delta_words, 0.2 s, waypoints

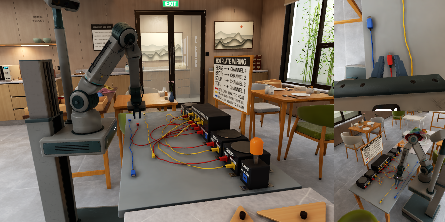R -209 377 1371, -7 87 48, 99 0 15, 23. Base. Camera 441, -1 24 97, 100 3 0

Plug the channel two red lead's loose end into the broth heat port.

R left 1 down 25 away 2 tipaway 0 B500500500
